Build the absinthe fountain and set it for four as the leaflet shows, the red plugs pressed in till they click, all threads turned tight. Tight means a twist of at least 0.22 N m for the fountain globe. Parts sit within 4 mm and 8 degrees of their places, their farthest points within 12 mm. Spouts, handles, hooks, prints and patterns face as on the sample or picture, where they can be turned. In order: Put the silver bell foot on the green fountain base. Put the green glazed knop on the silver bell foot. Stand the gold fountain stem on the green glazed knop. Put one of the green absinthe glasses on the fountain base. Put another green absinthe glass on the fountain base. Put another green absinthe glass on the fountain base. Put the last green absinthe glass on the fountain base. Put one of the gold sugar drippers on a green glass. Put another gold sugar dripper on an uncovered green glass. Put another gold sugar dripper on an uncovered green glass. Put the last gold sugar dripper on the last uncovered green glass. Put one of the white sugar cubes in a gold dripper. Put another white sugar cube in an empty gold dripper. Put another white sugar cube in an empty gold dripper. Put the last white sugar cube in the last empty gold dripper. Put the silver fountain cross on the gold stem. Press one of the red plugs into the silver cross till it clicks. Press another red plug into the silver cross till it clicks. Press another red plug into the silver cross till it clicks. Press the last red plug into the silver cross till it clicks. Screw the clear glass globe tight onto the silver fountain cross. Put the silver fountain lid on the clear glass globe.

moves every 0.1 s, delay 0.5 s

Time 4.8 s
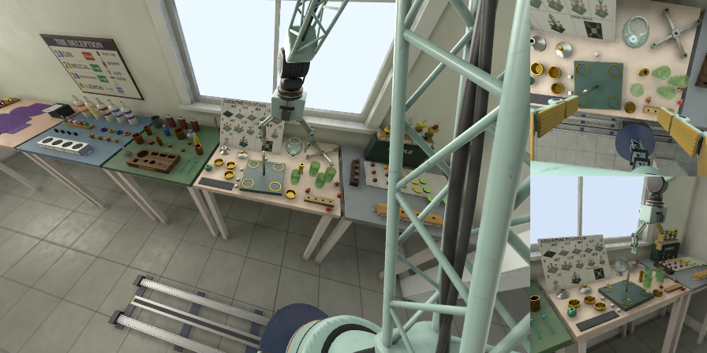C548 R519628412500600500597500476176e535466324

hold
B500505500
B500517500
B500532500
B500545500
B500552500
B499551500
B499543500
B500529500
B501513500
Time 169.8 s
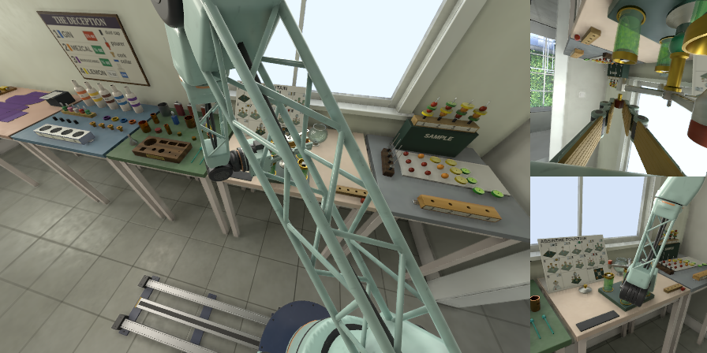C548 R536608391594500535465500594020e478495333

R500510500501500498500
R500513500501500498500
R500511500
R501509499502500502500
R501507499503500503500
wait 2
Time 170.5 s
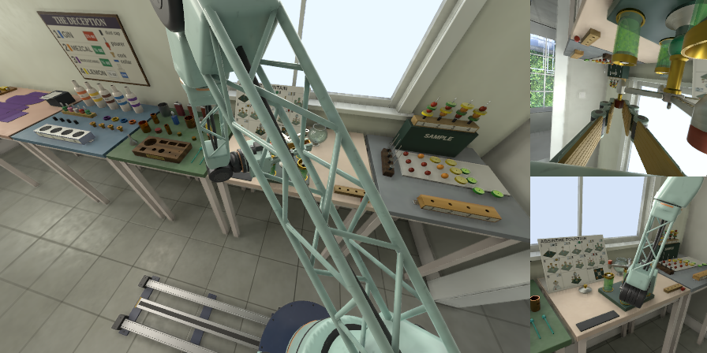C548 R536610391594499535465500594020e477497335

R500500500500501501500
hold
hold
R501504498504499503500
R502508497508499506500
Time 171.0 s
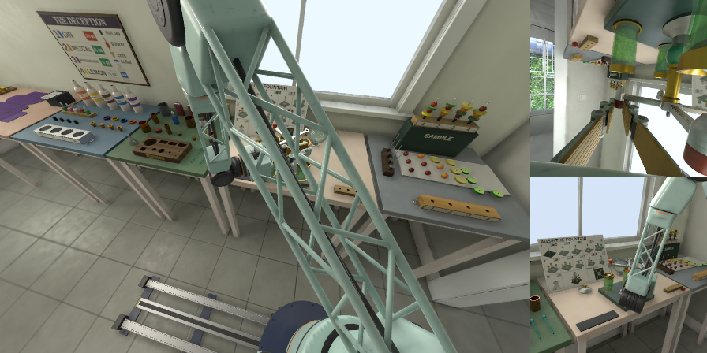C548 R537614391594499535465496594020e475501337

R502511497508500506500
R501511499505501504500
R501511499502501503500
R501511499501500502500
R501510499
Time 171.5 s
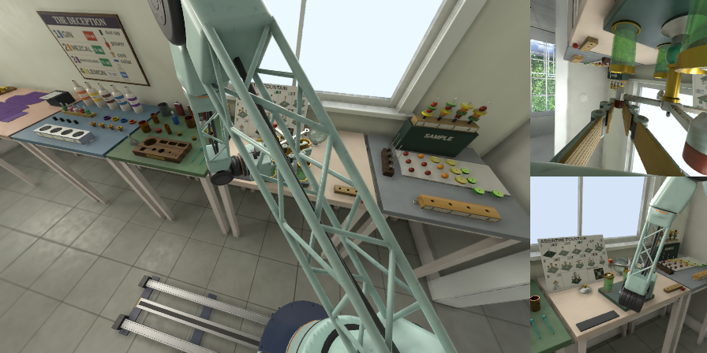C548 R537615391594501534466494594020e476500337

R501509499498501503500
hold
hold
R501501500495501500500
R501494500491501497500
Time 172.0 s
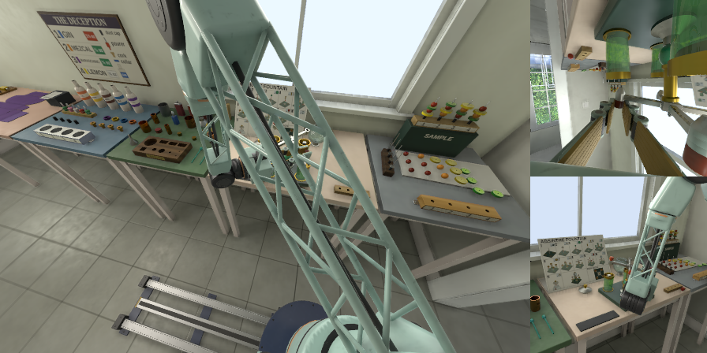C548 R537618390594501535465481592020e474503338

R500490502488500494500
R499489503488500493500
R498490502492500494500
R499491501
hold
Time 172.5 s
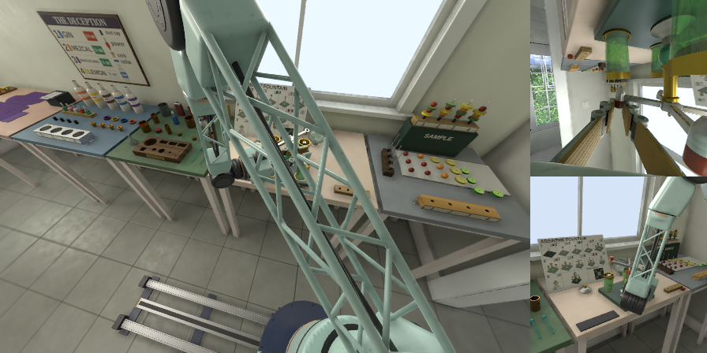C548 R537618390594502535466483592020e475502338

hold
hold
hold
hold
R500502500
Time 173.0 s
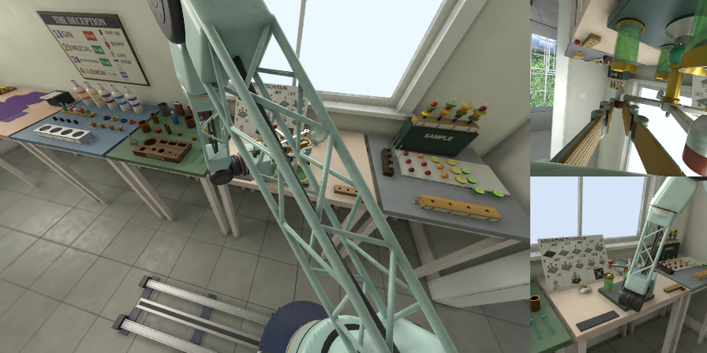C548 R536613391594499535465501594020e476500336

R500504500501500500512
hold
R500501500
R500501500
hold
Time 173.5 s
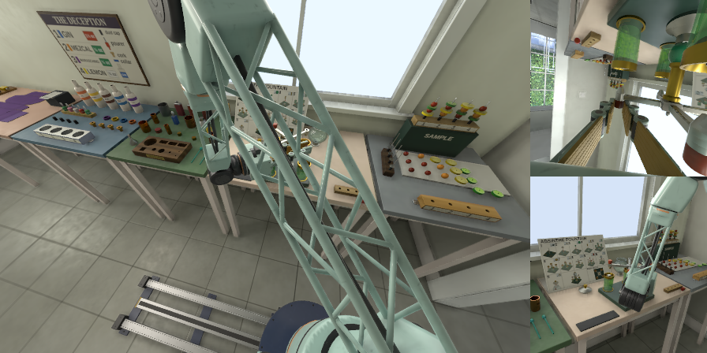C548 R537613391594499535465501594020e476500336

hold
hold
R500492500
R501482499500501501500
R507467496499506505500
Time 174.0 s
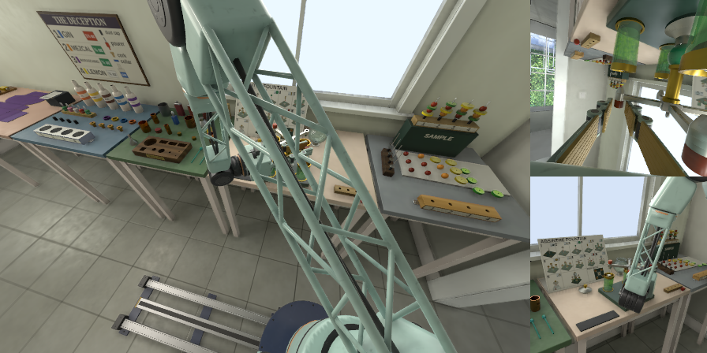C548 R537614391594499535465500594032e475501337

R514456493498512509500
R522450490497519513500
R526452488497523516513
R529456487499526518500
R530459486500526518500
R530469486502527518500
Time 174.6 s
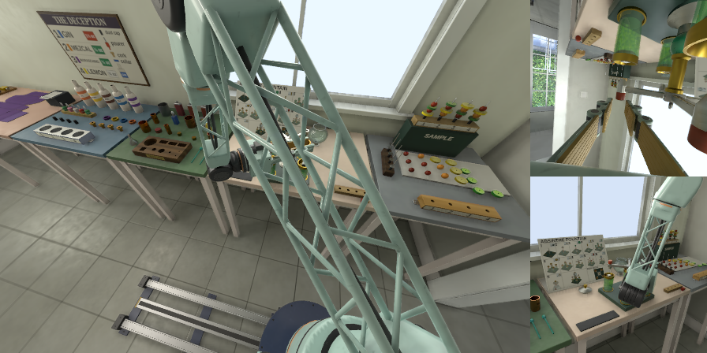C548 R538607390595501532468500595032e480494333

R530481485504527517500
R531497486506528517500
R531509485507528516500
R530523486509527516500
R529533486510527515500
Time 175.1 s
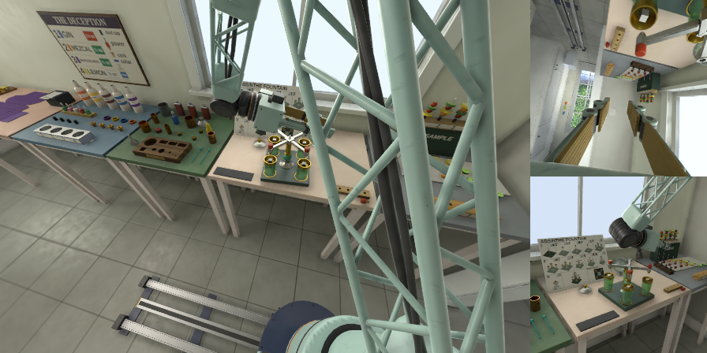C548 R550583384595531493508500600045e507469320

R529540486512527514500
R529542487514526513500
R528542486516526512500
R529543487518526512500
R529544487519526510500
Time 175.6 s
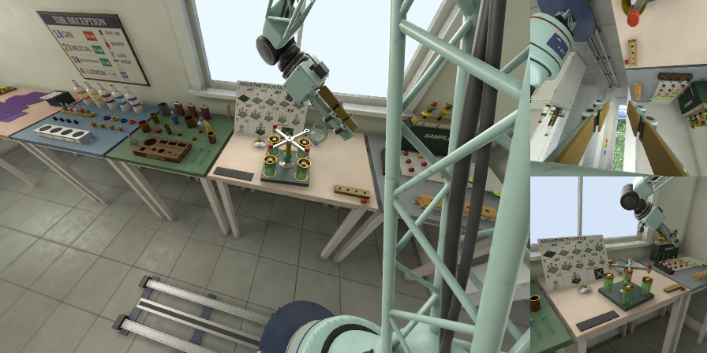C548 R566582377567561457554500584045e532463319

R529543487520526508500
R529544488521527506500
R530543487522527504500
R530542487522526501500
R529542487522526499500
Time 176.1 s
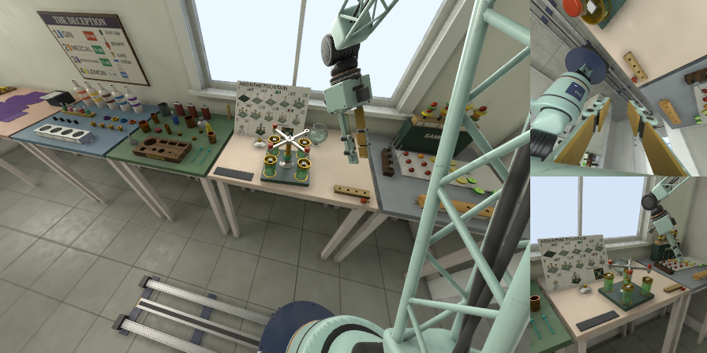C548 R581605370527583451588500548045e555461318

R526542488520523497500
R523540489517519496500
R514531494511512497500
R506521497505505498500
R500513500502501498500
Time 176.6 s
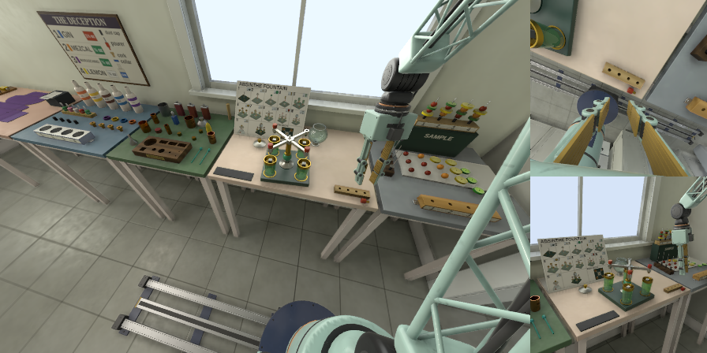C548 R596628363500597476600500501045e575457309

R499508500
R500503500
hold
hold
hold
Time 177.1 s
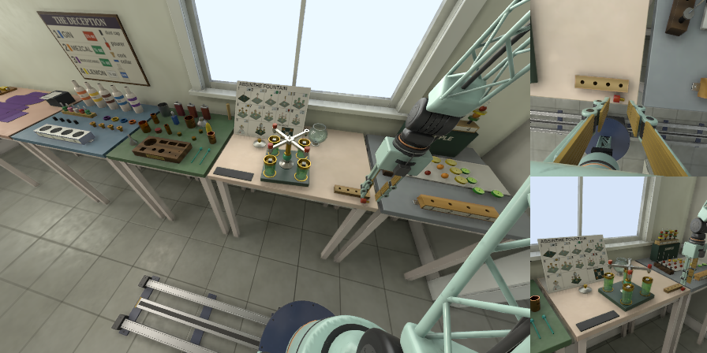C548 R606646359499600500596501471045e585458307

R500504500
R500509500
R500515500
R500518499500499500500
R500516499
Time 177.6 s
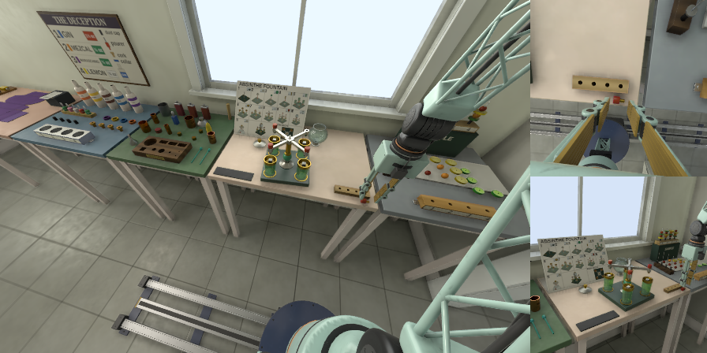C548 R606648359500600500596500471045e585459308

R500512499500500500478
R500506500
hold
R500501500
hold
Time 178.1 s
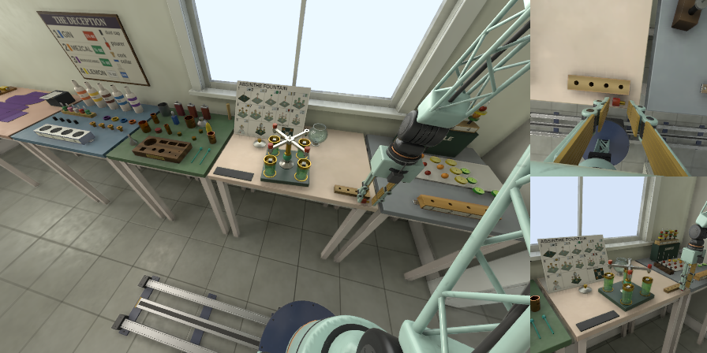C548 R606655359500600500596500472045e587462313

hold
hold
hold
R500493500500500500490
R500483500
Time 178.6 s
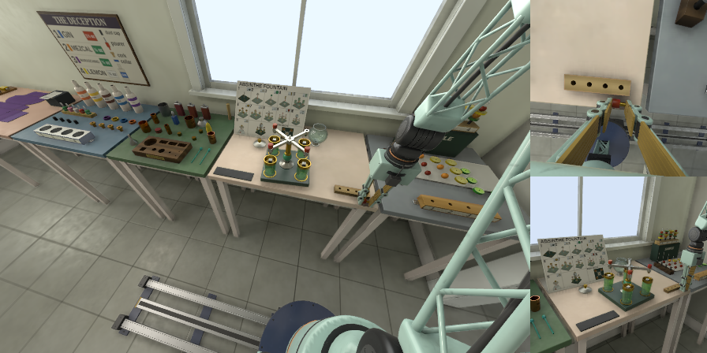C548 R606657359500600500596500472031e588464316

R500470501
R500464504
R500470515
R500485529
R501504542
R501516548
R501523549
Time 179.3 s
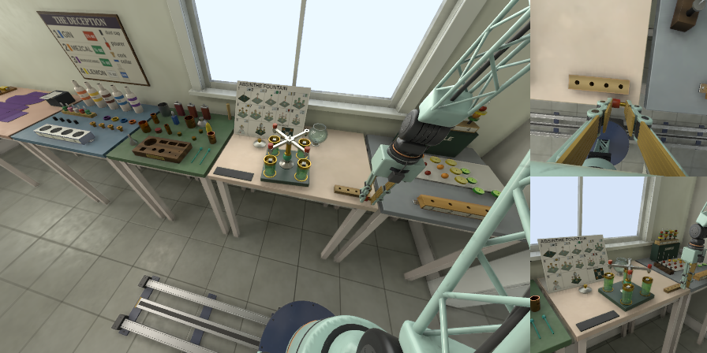C548 R606652359500600501596500472031e586460310

R500523545
R500520534
R500517522
R500514510
R500512503502500500515
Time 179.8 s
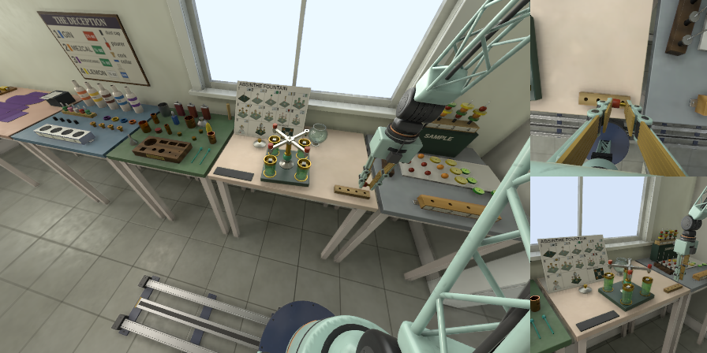C548 R606645374500600499596500472031e583462315

R500508500
hold
hold
hold
hold
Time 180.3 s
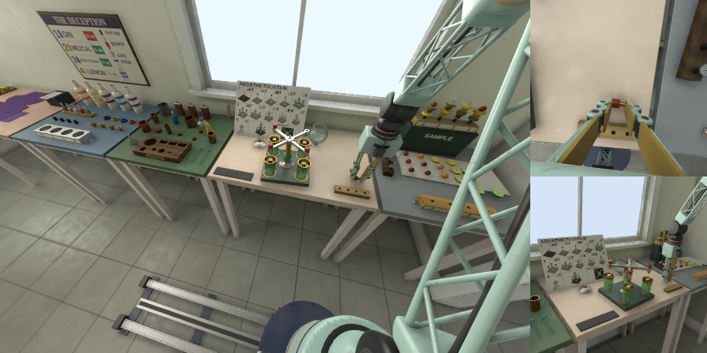C548 R606655390500600499596500472031e585472328

hold
hold
hold
R500493500
R500485500499499500500
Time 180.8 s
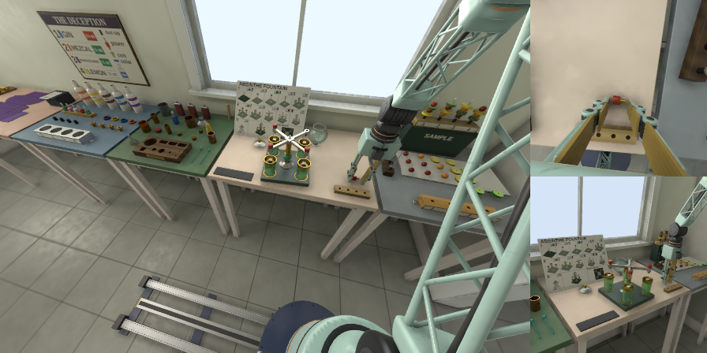C548 R606657390500600500596500472046e586473329

R499479500498495500500
R499480500495489501500
R498487501492482501500
R498495502489476501492
R497501502487473500500
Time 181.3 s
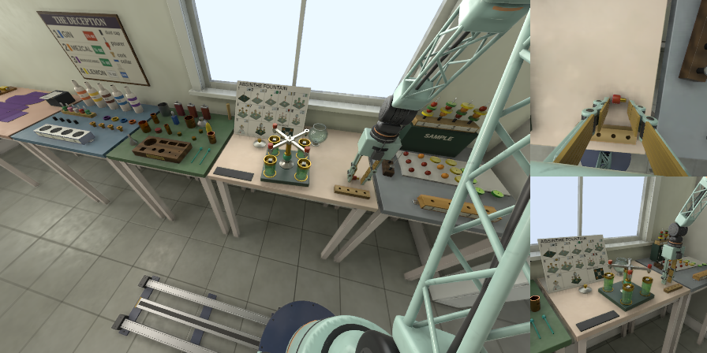C548 R606657390500600500596500472046e586472329

R497500502486471499500
R497500502486471497500
R498500502487471496500
R497500501488471494500
R497500501488471493500
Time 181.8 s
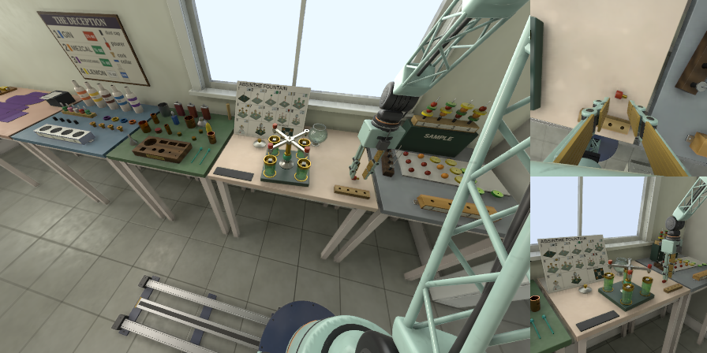C548 R606648390500600492600500491046e583471329

R496500502489471491500
R498500503490471490500
R497499502491471489500
R497499502492472489500
R497500502494474489500
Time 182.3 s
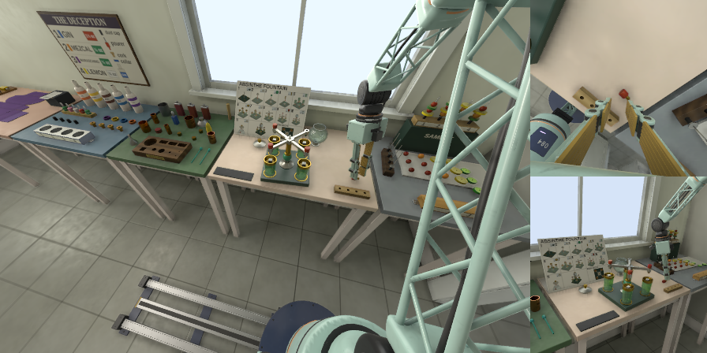C548 R604648391515595471589501546038e575479339

R498500502496477490500
R498500501497483492500
R498500501498489495500
R500500500499494497500
R500500500500497498500
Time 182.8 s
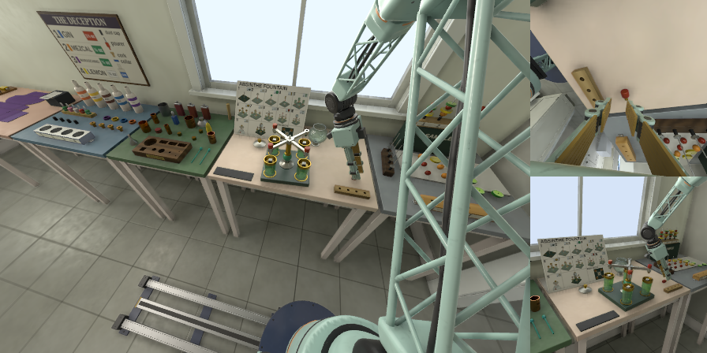C548 R603647392545584470554501584038e560482345

hold
hold
hold
hold
hold
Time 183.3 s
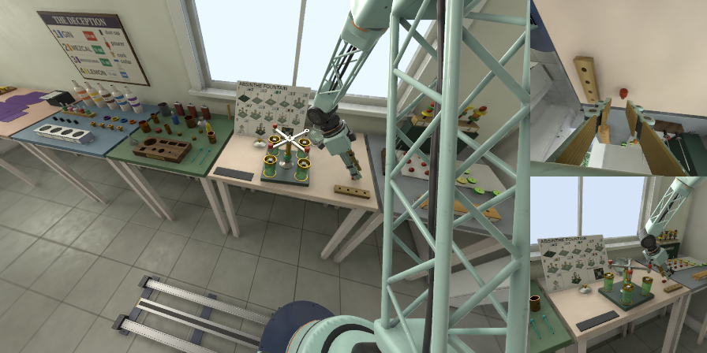C548 R602647393561577481529500596038e551482346

R500503502
R501508504500499500500
R501515506
R501519505
R501517504
R501512501500500500462
R500506500
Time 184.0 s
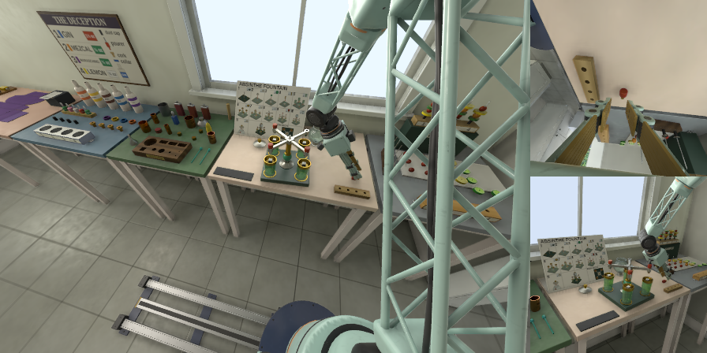C548 R602648393562576482528500596038e551483346

R500503500
R500501500501499501500
hold
hold
hold
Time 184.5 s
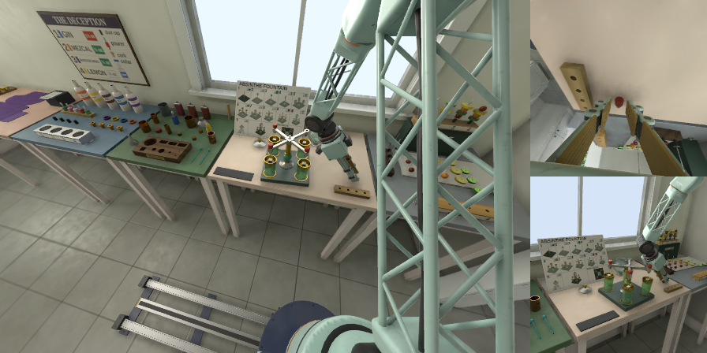C548 R603655395562576482528500596036e551489352

hold
R499494501
R497486502501501502500
R488478506503504510500
R479474512505507518500
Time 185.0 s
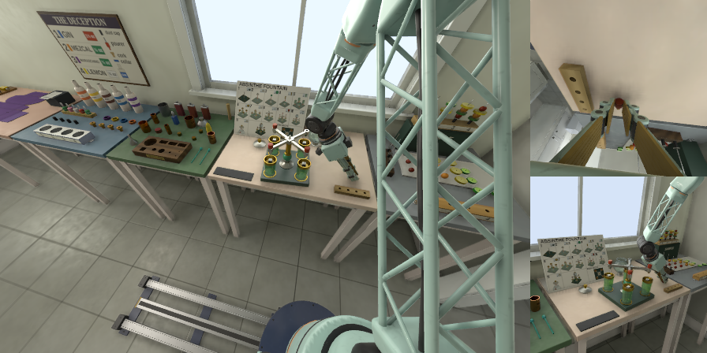C548 R603656395562577483527500596020e551488352

R471470516508508524500
R468468518510509527500
R468467519511509528500
R469468520511509528500
R469468519512509527500
